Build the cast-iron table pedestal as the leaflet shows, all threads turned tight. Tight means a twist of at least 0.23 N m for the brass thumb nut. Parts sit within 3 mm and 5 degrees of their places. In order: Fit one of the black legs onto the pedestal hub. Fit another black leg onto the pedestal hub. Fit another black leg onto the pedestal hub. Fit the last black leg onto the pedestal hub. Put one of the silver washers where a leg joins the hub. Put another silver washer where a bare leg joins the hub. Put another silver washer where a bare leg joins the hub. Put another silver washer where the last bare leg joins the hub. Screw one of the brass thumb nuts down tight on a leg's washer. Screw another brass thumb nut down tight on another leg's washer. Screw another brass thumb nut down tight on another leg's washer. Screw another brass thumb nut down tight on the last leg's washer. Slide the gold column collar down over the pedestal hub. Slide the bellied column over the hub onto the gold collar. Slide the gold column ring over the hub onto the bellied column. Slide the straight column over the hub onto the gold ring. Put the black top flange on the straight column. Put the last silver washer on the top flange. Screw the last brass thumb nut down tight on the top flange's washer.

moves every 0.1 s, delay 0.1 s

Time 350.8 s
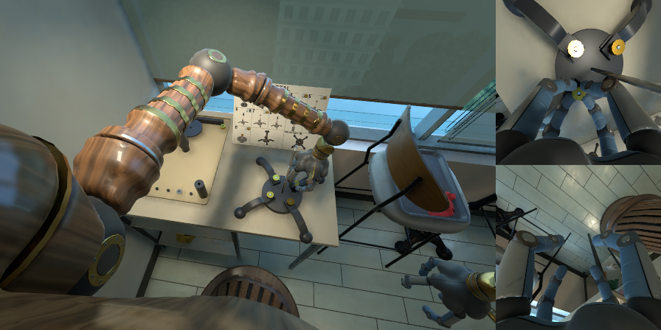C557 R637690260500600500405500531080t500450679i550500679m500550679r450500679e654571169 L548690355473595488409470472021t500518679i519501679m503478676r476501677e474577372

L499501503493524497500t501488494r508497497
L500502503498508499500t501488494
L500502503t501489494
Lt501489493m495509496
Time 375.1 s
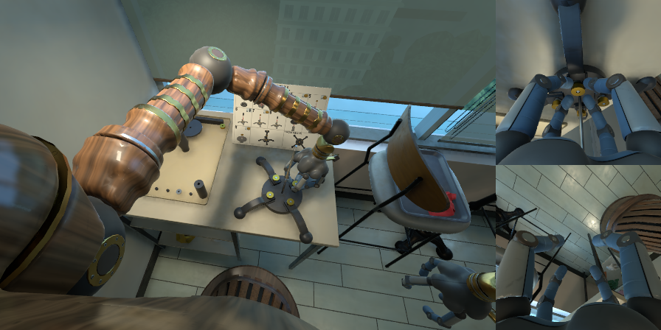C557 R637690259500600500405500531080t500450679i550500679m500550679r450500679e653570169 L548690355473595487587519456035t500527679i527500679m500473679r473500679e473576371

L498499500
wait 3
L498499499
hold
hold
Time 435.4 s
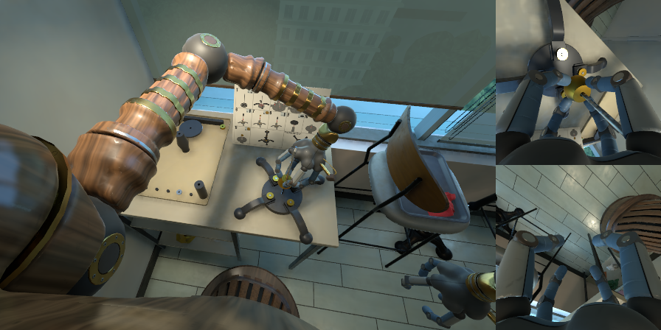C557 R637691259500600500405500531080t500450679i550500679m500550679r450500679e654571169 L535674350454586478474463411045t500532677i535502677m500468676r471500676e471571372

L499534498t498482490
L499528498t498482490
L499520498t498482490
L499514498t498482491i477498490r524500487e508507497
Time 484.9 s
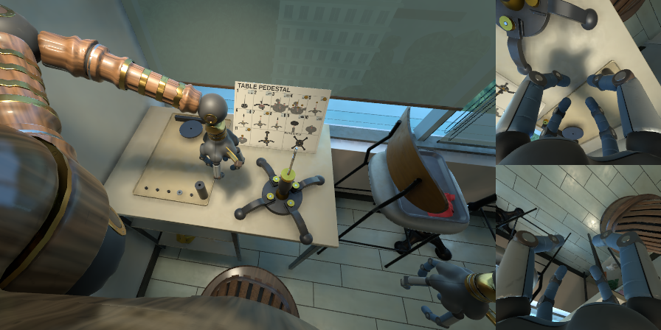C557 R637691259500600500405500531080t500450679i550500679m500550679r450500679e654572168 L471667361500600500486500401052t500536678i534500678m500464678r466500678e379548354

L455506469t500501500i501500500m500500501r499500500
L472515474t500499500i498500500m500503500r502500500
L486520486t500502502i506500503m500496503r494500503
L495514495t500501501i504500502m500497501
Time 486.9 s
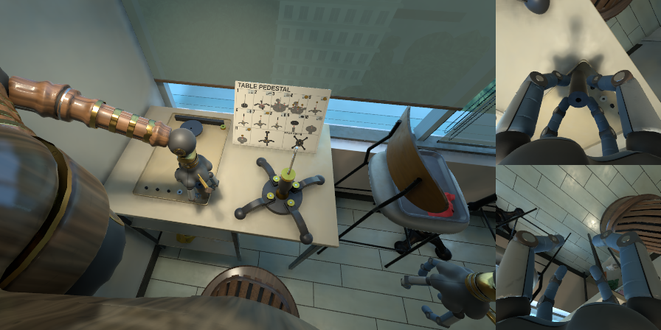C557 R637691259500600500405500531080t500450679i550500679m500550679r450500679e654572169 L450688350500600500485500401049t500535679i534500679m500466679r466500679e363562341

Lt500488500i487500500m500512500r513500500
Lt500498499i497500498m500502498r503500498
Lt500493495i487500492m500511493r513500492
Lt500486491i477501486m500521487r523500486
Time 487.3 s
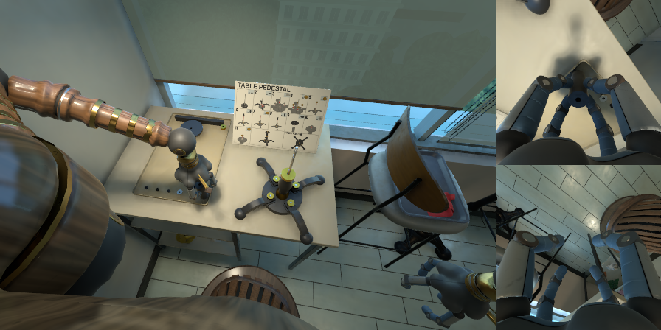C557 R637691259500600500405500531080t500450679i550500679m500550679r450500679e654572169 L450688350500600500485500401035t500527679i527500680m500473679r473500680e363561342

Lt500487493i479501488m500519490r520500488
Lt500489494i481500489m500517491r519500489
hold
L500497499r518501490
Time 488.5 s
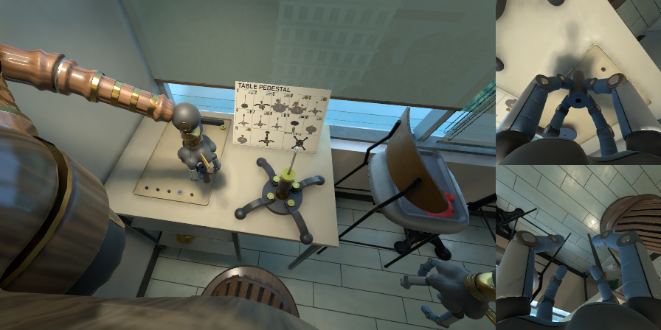C557 R638692259500600500405500531080t500450679i550500679m500550679r450500679e655572169 L456674364500600500474500403032t500526678i526500678m500475677r474500678e368549345

L548455513500523500500e539471524
L549454508500523500500e539474521
L548454505501523500500e538477518
L548455504501523500500e536480516
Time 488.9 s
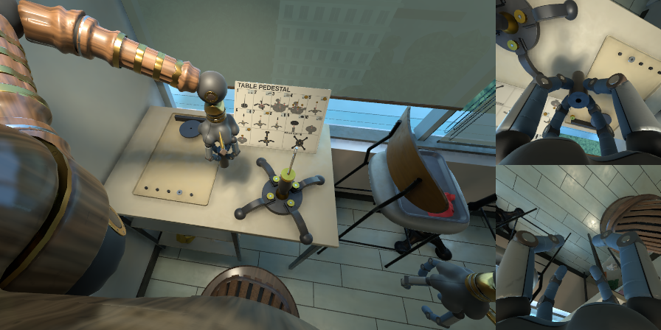C557 R637691259500600500405500531080t500450679i550500679m500550679r450500679e654572169 L477654370500600500443500418032t500526678i526500678m500475677r475500678e383536355

L548456503500523499500e537482514
L548456503500523499500e537485513
L549455502500523500500e534494514
L549455500500522500500e533508516
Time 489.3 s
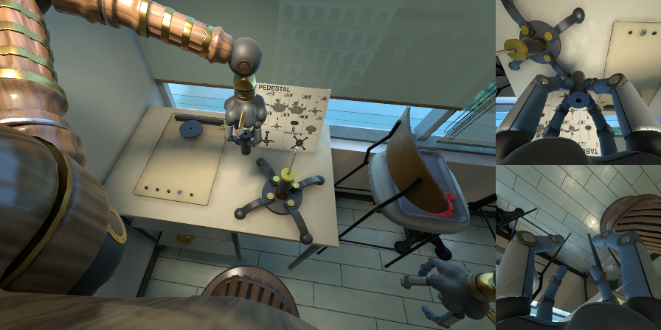C557 R637691259500600500405500531080t500450679i550500679m500550679r450500679e654572169 L499635371500600500418500443032t500526678i526500678m500475677r475500678e400528361

L548456498500522499500e536505514
L547456495500523499500e541495511
L548456491500522500500e544488508
L548457486500522500500e545492507
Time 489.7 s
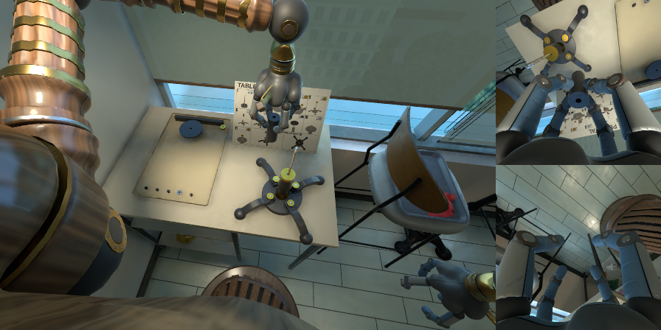C557 R637691259500600500405500531080t500450679i550500679m500550679r450500679e654572168 L521615370500600500403500475032t500526678i526500678m500475677r475500678e416528367

L546458479501521499500e543506509
L541461474501520499500
L525470471500516499500
L510480471500512500500
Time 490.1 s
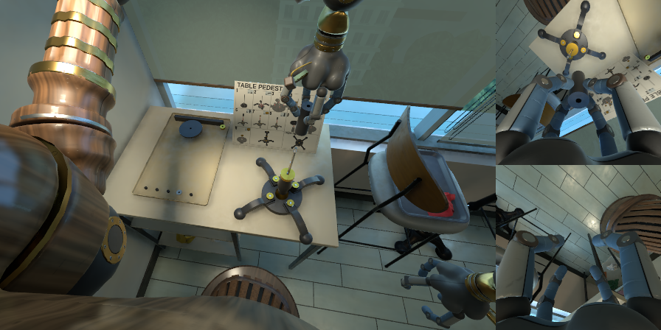C557 R637691259500600500405500531080t500450679i550500679m500550679r450500679e653572168 L540598361500600500400500506032t500526678i526500678m500475677r475500678e434527370

L495492477500507500500m500523488r526502485
L488501485
L489503493e494501500
L495501498e499500500
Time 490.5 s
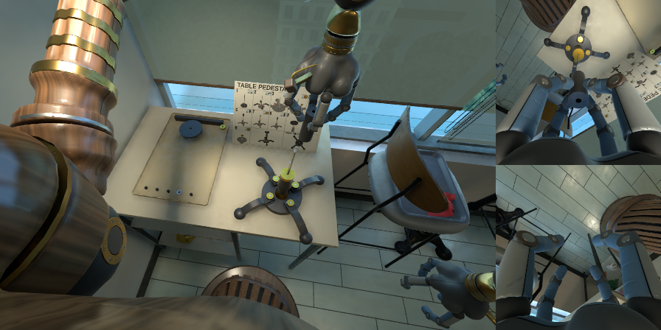C557 R637691259500600500405500531080t500450679i550500679m500550679r450500679e654572169 L539596352500600501401500515032t500526678i526500678m500475677r475500678e436525370

Le502499500
hold
L498499498
L492504494
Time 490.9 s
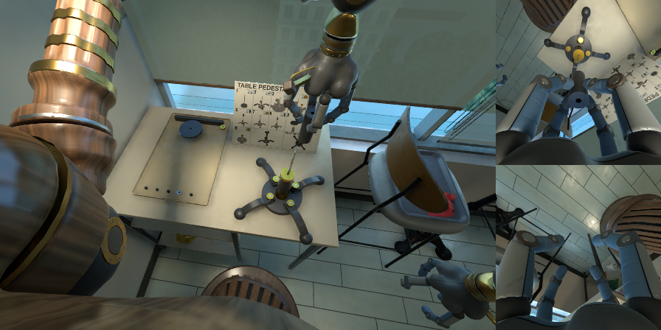C557 R637691259500600500405500531080t500450679i550500679m500550679r450500679e654572168 L539597352500600500401500515032t500526678i526500678m500475677r475500678e436525370

L486508491
L486510491499500500500
L490508493
L495505495
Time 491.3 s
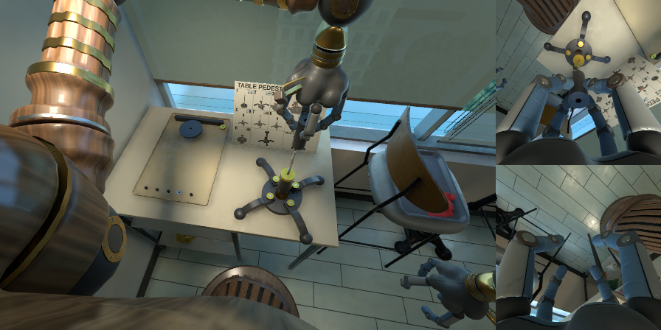C557 R637691259500600500405500531080t500450679i550500679m500550679r450500679e654572169 L535601349500600499401500515032t500526678i526500678m500475677r475500678e433527370

L498502498
L499500498
L499499498
L499499499
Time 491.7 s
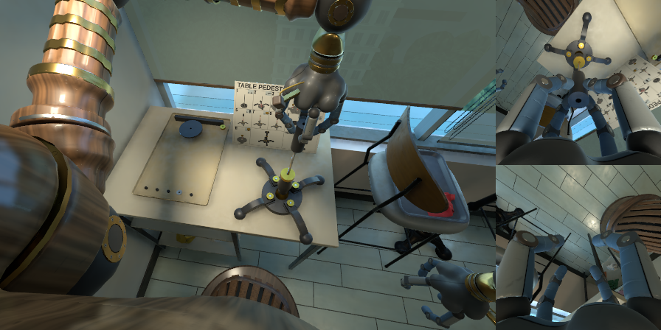C557 R637691259500600500405500531080t500450679i550500679m500550679r450500679e654572168 L534603348500600499401500515032t500526678i526500678m500475677r475500678e432528370

L498500500
L498500501
L497501501
L497501500
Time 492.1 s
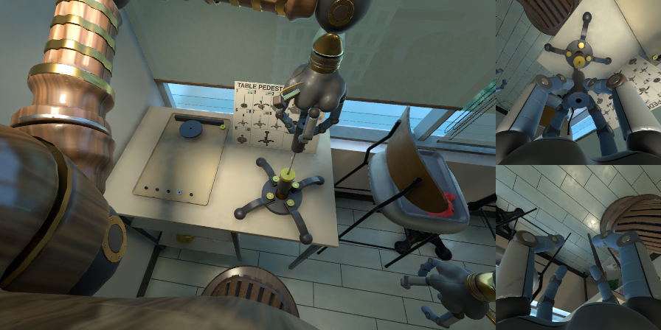C557 R637691259500600500405500531080t500450679i550500679m500550679r450500679e654572169 L535603349500600499401500515031t500526678i526500678m500475677r475500678e432528371

L497501499t500483490i473500484r526503485
L497502498
hold
L499502498
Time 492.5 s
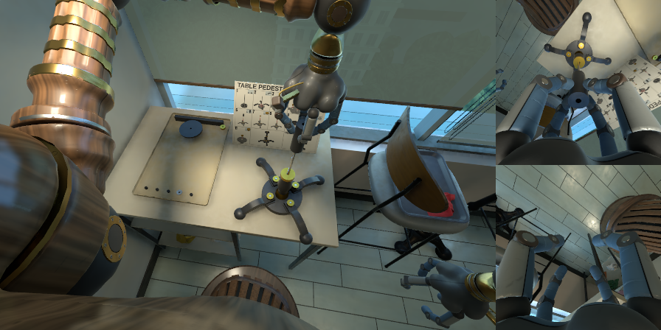C557 R637691259500600500405500531080t500450679i550500679m500550679r450500679e654572169 L534603348500600499401500515031t500526677i525500678m500475677r474501678e432528371

L500499498e503498500
L499500499e503499500
L498501500e501500500
hold
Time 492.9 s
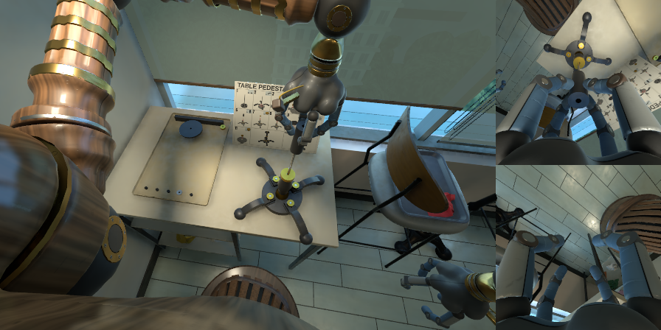C557 R637691259500600500405500531080t500450679i550500679m500550679r450500679e654572169 L534605348500600499401500515031t500526677i525500678m500475677r474501678e433528371

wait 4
L498498499
hold
hold
L498510499
L498523499
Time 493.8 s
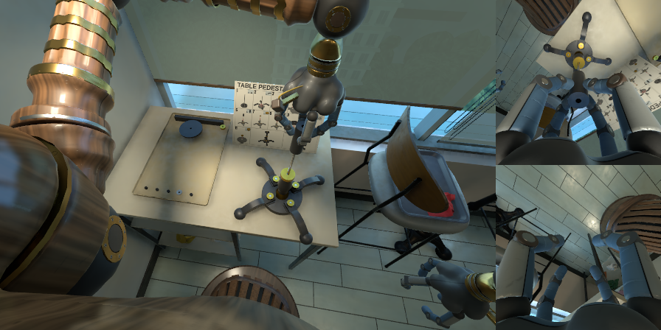C557 R637691259500600500405500531080t500450679i550500679m500550679r450500679e654572169 L534605349500600499401500515031t500526677i525500678m500475677r474501678e432528371

L498530499e504516505
L499532499e504516505
L498534499e504519505
L498534498e506518504
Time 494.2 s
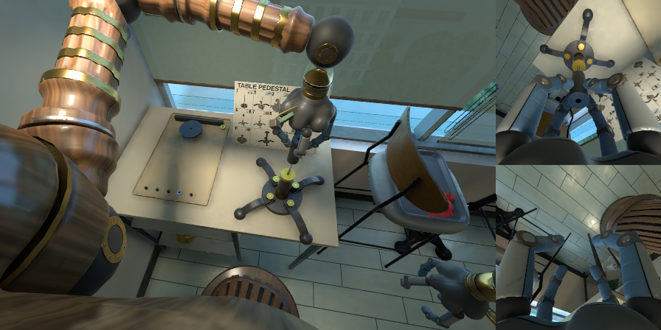C557 R637692259500600500405500531080t500450679i550500679m500550679r450500679e654572168 L534620348500600499401500515031t500526677i525500678m500475677r474501678e433535373

L498533499
L498531499
L498526499
L499518499
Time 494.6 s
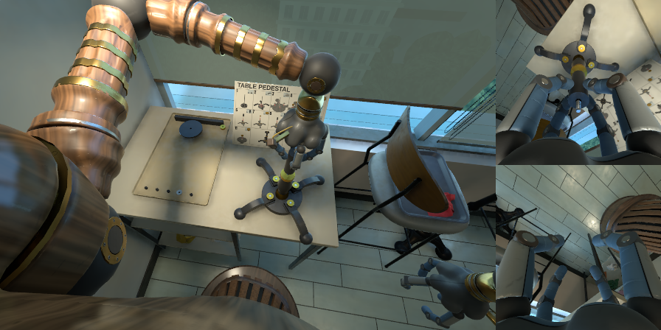C557 R637691259500600500405500531080t500450679i550500679m500550679r450500679e654572168 L534635348499600499401500515031t500526677i525500678m500475677r474501678e435544374

L498512499e503506501
L498507499e504502500
L499503499
L499499499
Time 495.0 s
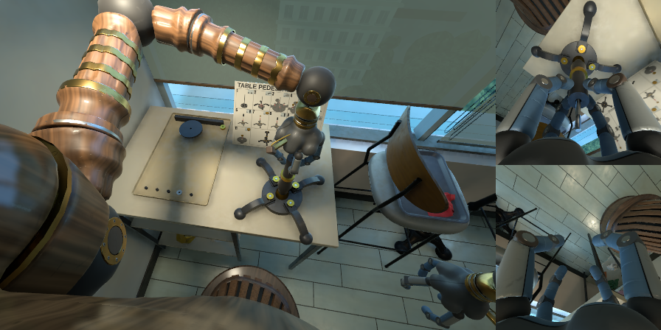C557 R637691259500600500405500531080t500450679i550500679m500550679r450500679e654572168 L534641348499600499401500515031t500526677i525500678m500475677r474501678e436548375

hold
hold
L498499499t500491495i486501493m500512494r514501493
Lt500499500i499500500m500501500r501500500
Lt500501500i501500500m500499500r499500500
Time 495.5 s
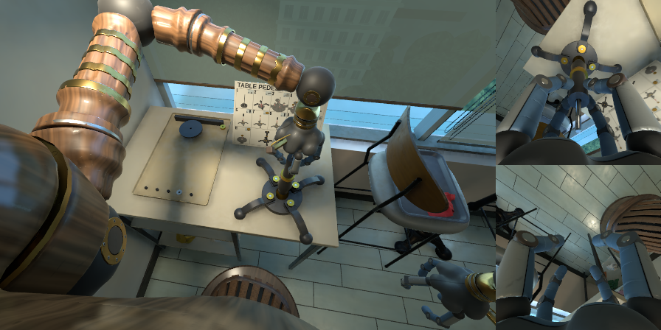C557 R637691259500600500405500531080t500450679i550500679m500550679r450500679e654572169 L534641348500600499401500515032t500527678i526500678m500475678r474501678e436548375

Lt500501500i501500500m500498500r499500500
Lt500501499i501500499m500498499r498500499
Lt500502499i502500499m500498499r498500499
Lt500509500i509499500m500492501r491500500
Lt500509501i509500500m500491501
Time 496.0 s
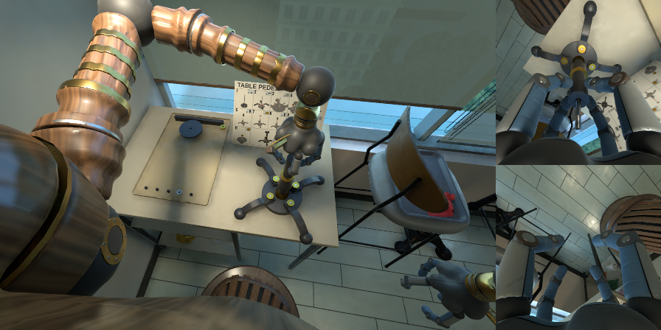C557 R637691259500600500405500531080t500450679i550500679m500550679r450500679e654572169 L534641348500600499401500515039t500530677i529500678m500471677r471501678e436548375

Lt500505501i507500501m500493501
Lt500501501r497499501
L499491499
L499477499
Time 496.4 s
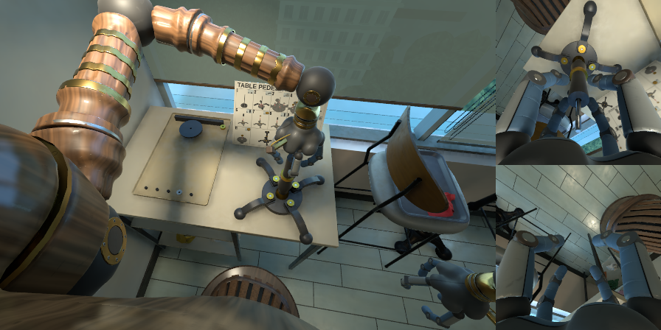C557 R637691259500600500405500531080t500450679i550500679m500550679r450500679e654572169 L534641348500600499401500515054t500537679i537500679m500463678r463500679e436548375

L498463499e497480497
L498454499e497473495
L499455500500499500500t500501500e498475495
L499461499e497482496
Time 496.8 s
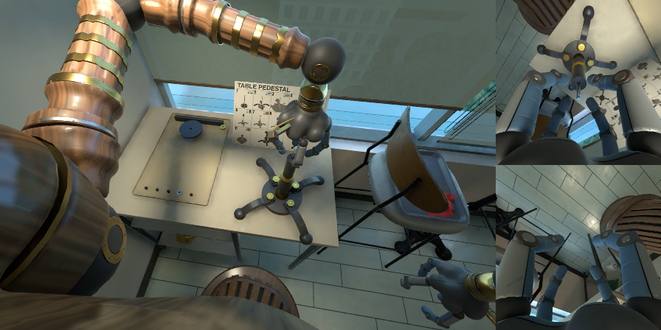C557 R637691259500600500405500531080t500450679i550500679m500550679r450500679e654572169 L534624348500600500401500515054t500537679i538500679m500463678r463500679e434539374

L498473499e500488497
L498489500
L499498500
hold
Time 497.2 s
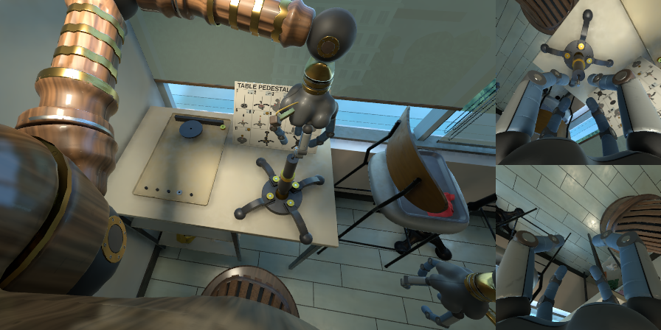C557 R637692259500600500405500531080t500450679i550500679m500550679r450500679e654572169 L534615349500600499401500514055t500538679i538500679m500463678r463500679e433533372

hold
L486491494t500494500i494500500m500505501r506500500
L472482492500501499500t500489500i489500500m500510501r512500500
L458477502500502498500t500488500i488500500m500511500e454491489
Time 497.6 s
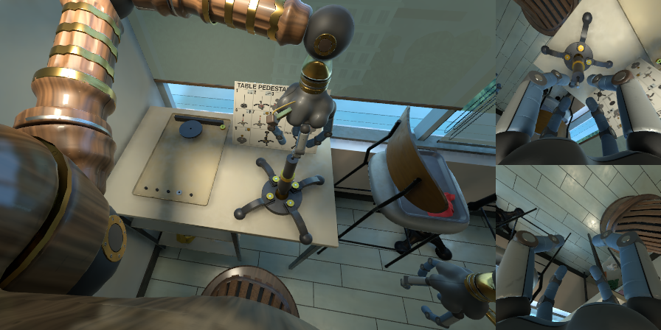C557 R637692259500600500405500531080t500450679i550500679m500550679r450500679e653572168 L530613347500600499401500514050t500535679i535500679m500465679r466500679e430533372

L448477515499502498500t500495498i492500497m500509497r509500497e440495485
L447481529498503497500t500499500i498500500m500503500r503500500e437506483
L451488539498503496500t500496499i494500498m500506498r506500498e442514482
L456494547498503497500t500489496i486500494m500514494r514500494e450518483
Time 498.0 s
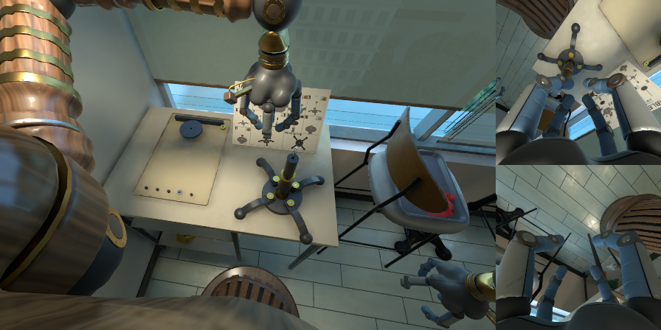C557 R637691259500600500405500531080t500450679i550500679m500550679r450500679e654572169 L510604356505600498402505518033t500527678i526500678m500474679r475500678e406531366

L459497550499503497500t500501500i501500500m499500500r500501500e460518484
L462499551499503496500t500503502i505500503m500495503r495500503e466518485
L462500551500503496500i507500504m500493504r492500504e473518487
L462504552500504497500e479518490
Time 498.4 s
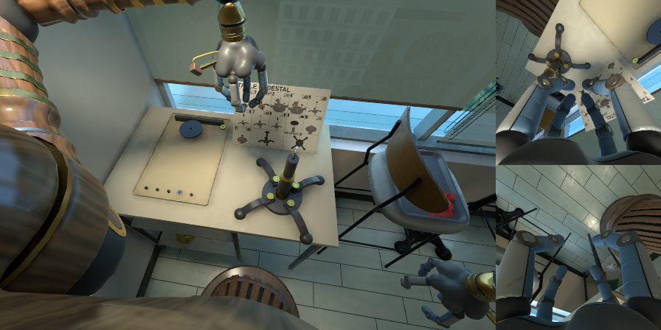C557 R637692259500600500405500531080t500450679i550500679m500550679r450500679e654572169 L493602378511599495403512523028t500525678i524500678m500477678r478500678e386540357

L464509553500504496500m500499500e485519493
L467516552500503496500
L469523551500502497500
L474531549501502497500
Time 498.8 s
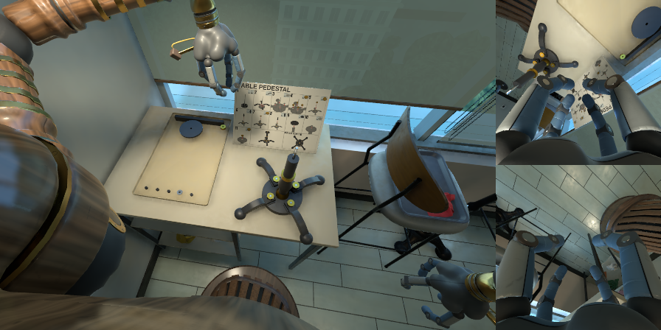C557 R637691259500600500405500531080t500450679i550500679m500550679r450500679e654572169 L479607401517598492406518528030t500525679i524500679m500476679r476500679e378549354

L478538545501502497500e503525504
L483545540501502498500e507525507
L488549536501502498500e510529507
L492553532501502498500e514531509
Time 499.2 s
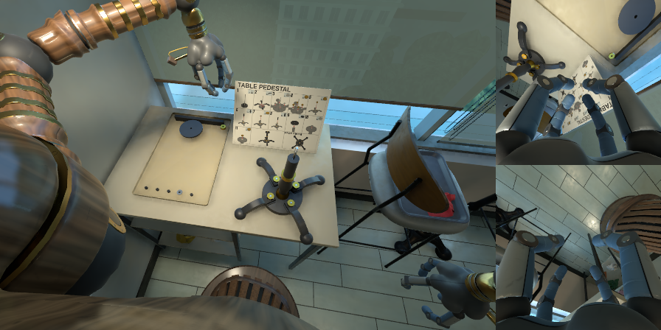C557 R637691259500600500405500531080t500450679i550500679m500550679r450500679e654572168 L470625420521597491408523531030t500525679i524500679m500475679r476500679e378561355

L495557529e517533509
L498558526501501499500e519531509
L499559525
L498559524502500499500
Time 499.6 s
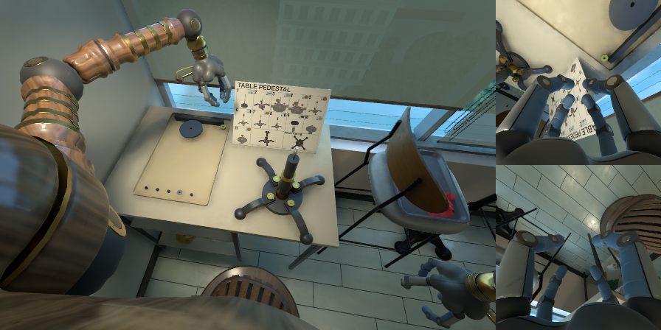C557 R637691259500600500405500531080t500450679i550500679m500550679r450500679e654572168 L468650433524597489409526533030t500525679i524500679m500475679r476500679e385575358

L499559524502501499500e526531508
L499557523e530527509
L499555521501501500500e533526508
L500546514e528522506
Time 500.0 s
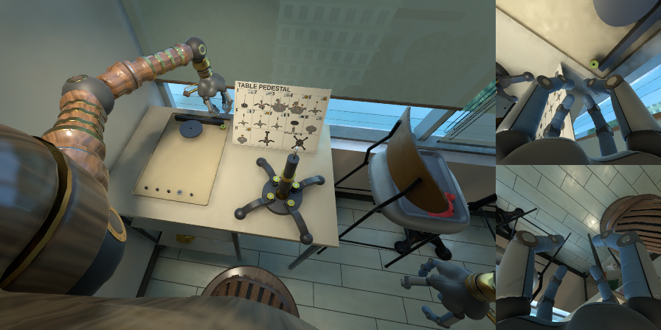C557 R637691259500600500405500531080t500450679i550500679m500550679r450500679e654572168 L467675444525596489410528535030t500525679i524500679m500475679r476500679e396588361

L501534507e520516503
L501518502
hold
hold
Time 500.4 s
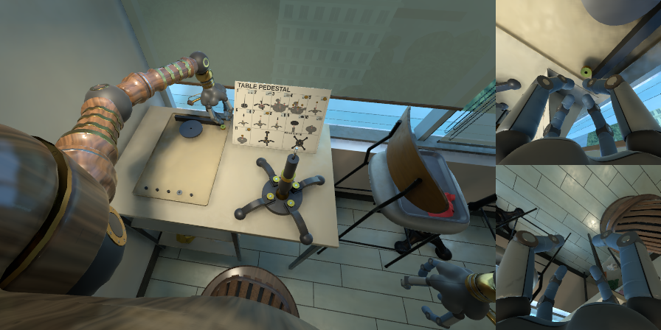C557 R637691259500600500405500531080t500450679i550500679m500550679r450500679e654572168 L467688447526596489411528535030t500525679i524500679m500475679r476500679e404595363

hold
hold
hold
hold
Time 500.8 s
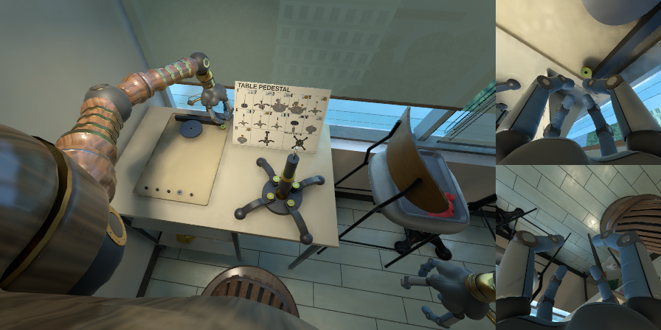C557 R637691259500600500405500531080t500450679i550500679m500550679r450500679e654572168 L467687447525596490410527535030t500525679i524500679m500475679r476500679e404595363

L500499499500500499500
hold
hold
L500504500t500497500i497500500m500503500r503500500
